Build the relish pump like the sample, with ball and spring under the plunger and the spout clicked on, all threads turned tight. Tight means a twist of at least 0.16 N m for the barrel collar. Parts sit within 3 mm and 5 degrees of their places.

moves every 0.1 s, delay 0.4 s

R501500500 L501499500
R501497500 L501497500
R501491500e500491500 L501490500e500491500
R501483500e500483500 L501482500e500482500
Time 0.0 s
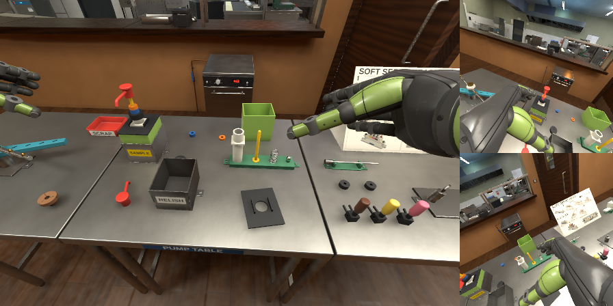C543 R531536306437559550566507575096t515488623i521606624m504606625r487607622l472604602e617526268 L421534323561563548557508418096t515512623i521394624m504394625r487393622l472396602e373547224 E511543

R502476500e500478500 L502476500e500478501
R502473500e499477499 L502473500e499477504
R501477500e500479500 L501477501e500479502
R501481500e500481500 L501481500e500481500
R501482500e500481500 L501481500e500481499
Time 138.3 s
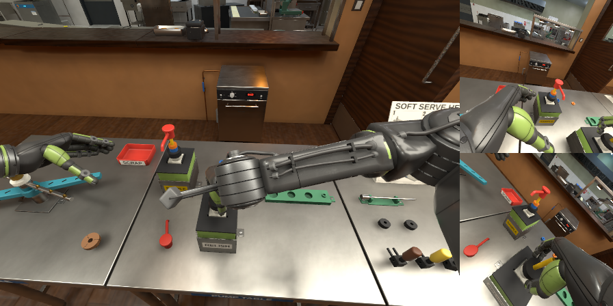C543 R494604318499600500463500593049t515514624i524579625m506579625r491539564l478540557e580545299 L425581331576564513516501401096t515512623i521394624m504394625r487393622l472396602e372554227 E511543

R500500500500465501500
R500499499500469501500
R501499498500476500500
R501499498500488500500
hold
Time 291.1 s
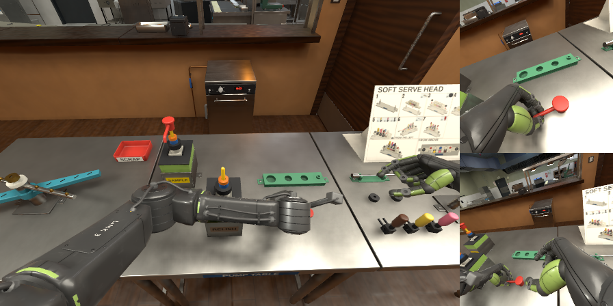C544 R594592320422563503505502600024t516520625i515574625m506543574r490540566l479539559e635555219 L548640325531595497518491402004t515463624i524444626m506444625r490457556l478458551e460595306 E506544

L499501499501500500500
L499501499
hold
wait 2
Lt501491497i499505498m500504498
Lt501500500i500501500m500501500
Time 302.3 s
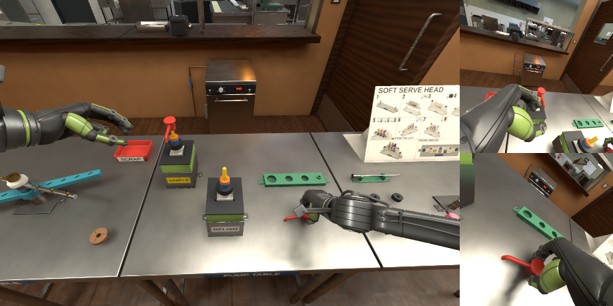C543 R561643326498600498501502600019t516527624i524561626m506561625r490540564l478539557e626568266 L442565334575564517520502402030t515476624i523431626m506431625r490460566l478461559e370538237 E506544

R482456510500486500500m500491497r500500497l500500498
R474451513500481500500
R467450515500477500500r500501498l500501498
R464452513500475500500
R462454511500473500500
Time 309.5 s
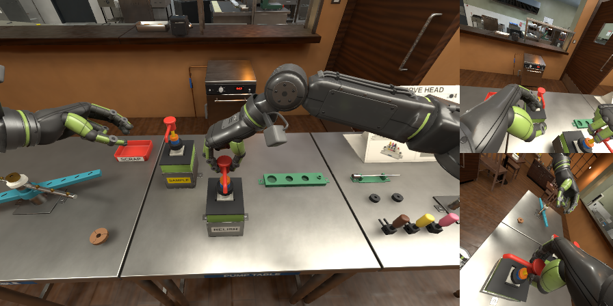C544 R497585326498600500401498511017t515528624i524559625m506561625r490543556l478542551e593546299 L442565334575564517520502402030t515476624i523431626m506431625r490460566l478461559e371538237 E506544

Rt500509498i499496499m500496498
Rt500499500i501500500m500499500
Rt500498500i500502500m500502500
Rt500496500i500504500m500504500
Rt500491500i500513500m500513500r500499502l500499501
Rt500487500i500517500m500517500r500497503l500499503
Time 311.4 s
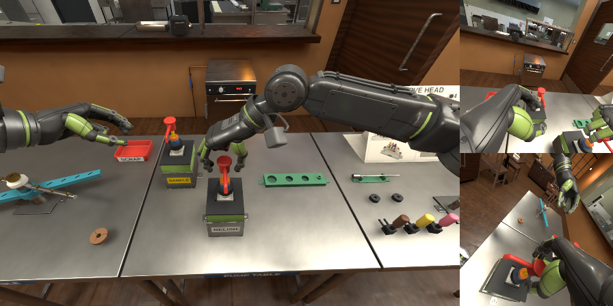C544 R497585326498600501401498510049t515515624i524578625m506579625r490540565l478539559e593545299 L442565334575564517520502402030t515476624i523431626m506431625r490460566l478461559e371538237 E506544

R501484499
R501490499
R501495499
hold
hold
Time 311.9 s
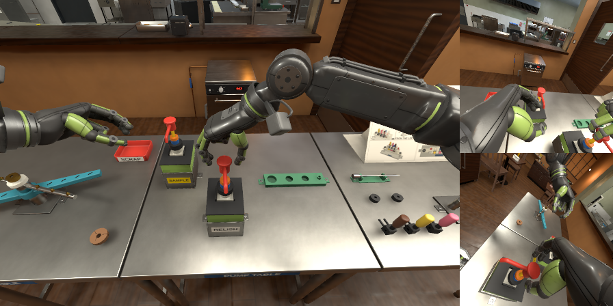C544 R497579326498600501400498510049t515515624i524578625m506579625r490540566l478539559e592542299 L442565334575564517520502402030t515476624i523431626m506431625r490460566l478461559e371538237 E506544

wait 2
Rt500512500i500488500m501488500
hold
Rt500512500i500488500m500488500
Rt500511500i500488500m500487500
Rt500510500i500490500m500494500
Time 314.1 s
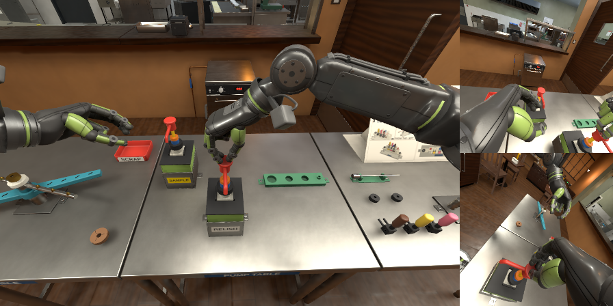C543 R498578326496600499401496510005t515536624i524556625m506556625r490540566l478539560e593543299 L442565334575564517520502402030t515476624i523431626m506431625r490460566l478461559e370538238 E506544

R502511501
R502507501i501503501m500504503e499498500 L501499501
R502502501m500504503
R502497500t498500500m500504503
R502495499i500502501m500504502
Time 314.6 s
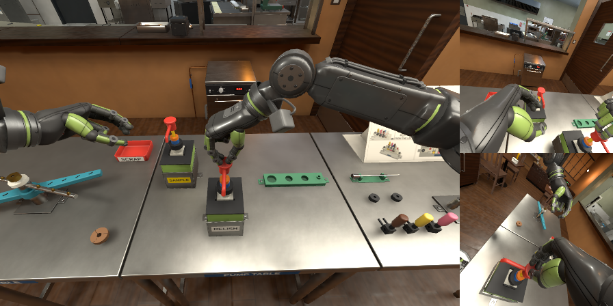C543 R498579327496600499401496510004t516537624i523556625m506555624r490540566l478539560e593544300 L442565335575564517520502402030t515476624i523431626m506431625r490460566l478461559e370538238 E506544

Rt500499500i500499500
R501497498m500499499
Rm500498498
Rm500498499
hold
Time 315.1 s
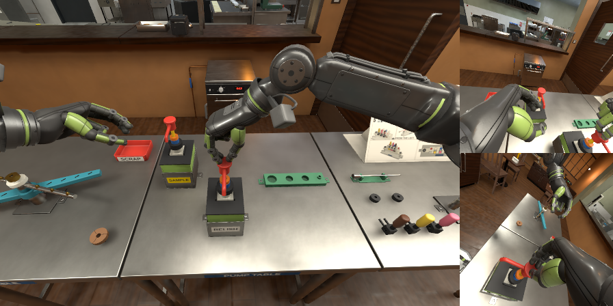C544 R498578326497600498401497510006t514537624i524559626m506559627r490540566l478539560e593542298 L442565334575564517520502402030t515476624i523431626m506431625r490460566l478461559e371538237 E506544

Rm500499500
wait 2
R501494498t500488500i499511500m500512500
R501487499500501500500t500476500i500523500m500524500
R504478500498504500500t500475500i500525500m500525500
R508473501497507501500
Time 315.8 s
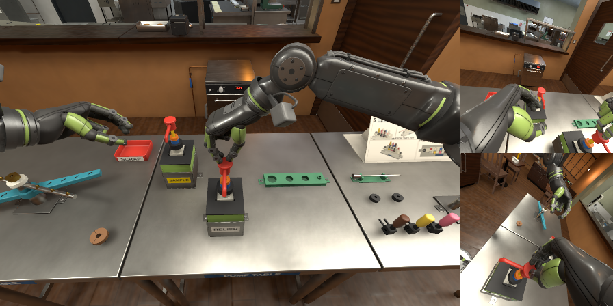C544 R498577326497600498401497510005t515537624i524557626m506557626r490540566l478539560e593541298 L442565334575564517520502402030t515476624i523431626m506431625r490460566l478461559e371538237 E506544

R520478503495511501500
R531488505492515501500e521495487
R540499506490519502500e528501483
R544506507489522503500e532506479
R546510507489523505500e533509476
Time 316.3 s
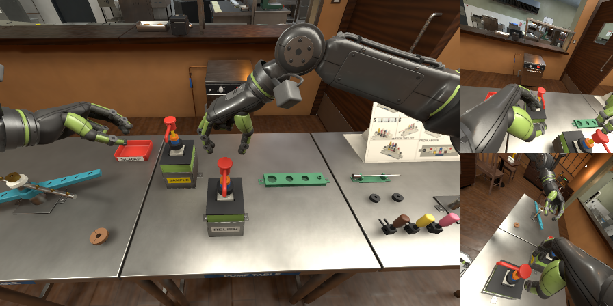C544 R500569327497600496401498516056t515512625i524582626m506583626r490540566l478539560e593538298 L442565334575564517520502402030t515476624i523431626m506431625r490460566l478461559e371538237 E506544

R546509507489523505500
R543507506491519505500
R538505505494514504500
R527502504496509503500
R517500502498505501500
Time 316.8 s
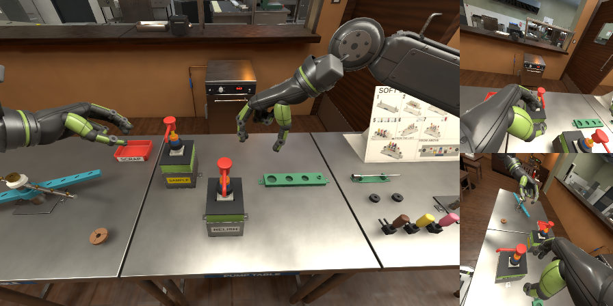C544 R520569330488597481414499550060t515509624i524584626m506584626r490540566l478539560e608539287 L442565334575564517520502402030t515476624i523431626m506431625r490460566l478461559e370538237 E506544

R508499500
hold
R500498499500500500500
hold
hold
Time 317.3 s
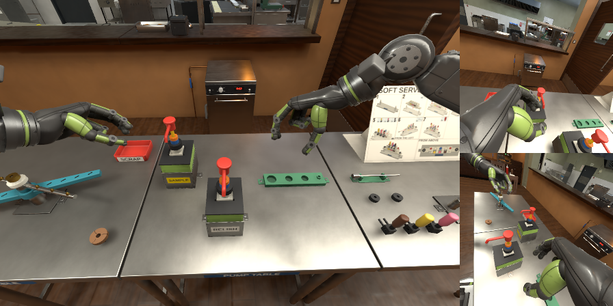C544 R536572333476593474428501570060t515509624i524584626m506584626r490540566l478539560e618544278 L442565334575564517520502402030t515476624i523431626m506431625r490460566l478461559e370538237 E506544

hold
hold
hold
hold
hold
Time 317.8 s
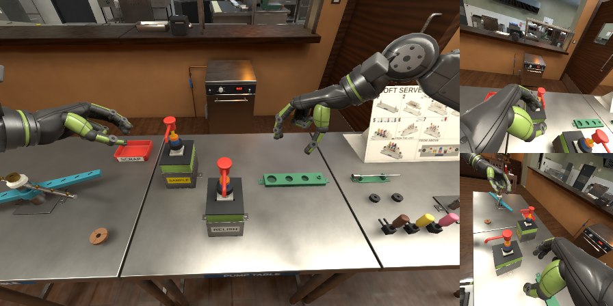C544 R537571333476593474429501570060t515509624i524584626m506584626r490540566l478539560e619544277 L442565334575564517520502402030t515476624i523431626m506431625r490460566l478461559e370538237 E506544

hold
hold
hold
hold
hold
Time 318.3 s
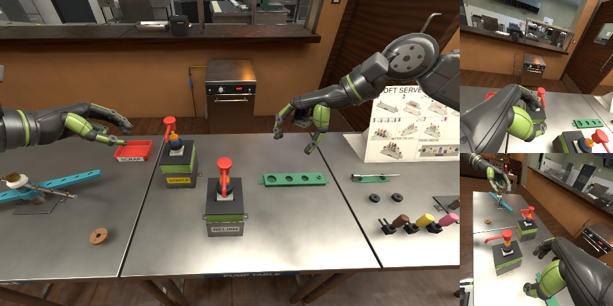C544 R537571333476593474429501570060t515509624i524584626m506584626r490540566l478539560e619544277 L442565334575564517520502402030t515476624i523431626m506431625r490460566l478461559e370538237 E506544

done
